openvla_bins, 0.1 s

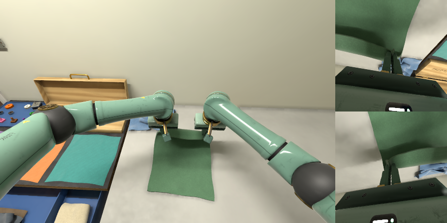R 160 88 676, 2 52 86, -100 -4 5, 4. L -14 85 686, 2 52 85, -100 -4 5, 4. Base. Head 11 43. Camera 1467, 0 -73 -68

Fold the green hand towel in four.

128 128 128 128 128 128 8 128 128 128 128 128 128 6 128 128 128 128 128
